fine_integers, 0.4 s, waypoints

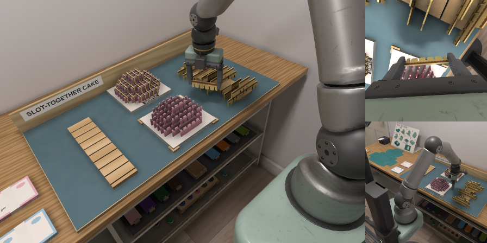R 512 -90 104, 0 0 -100, -88 -48 0, 89. Base. Camera -6 394 600, 59 -43 -69, -64 -76 -8
51177,-9040,10369,26986,-16074,1,8924,0,0,0

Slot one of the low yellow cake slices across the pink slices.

51019,-3726,9046,22820,-21578,-4,8331,2,-1,0
